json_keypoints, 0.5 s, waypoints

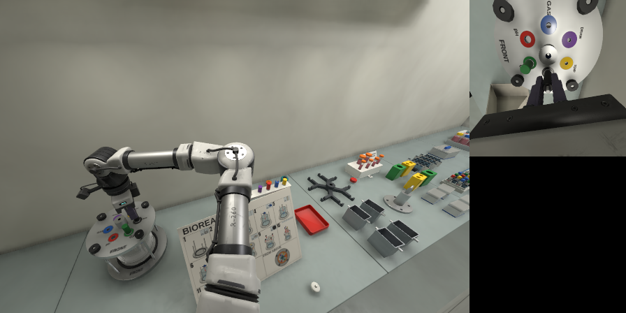R 701 189 226, -1 1 -100, 96 27 0, 17. Base. Camera 253 -30 700, 78 -28 -56, -34 -94 0
{"arm": {"points": [701.6, 187.5, 346.1, 683.3, 184.0, 226.2, 718.5, 194.0, 226.1]}, "base": [0.0, 0.0, 0.000]}

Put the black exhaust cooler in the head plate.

{"arm": {"points": [701.8, 187.4, 346.1, 676.1, 181.9, 226.2, 725.6, 196.1, 226.0]}, "base": [-0.1, 0.0, 0.000]}
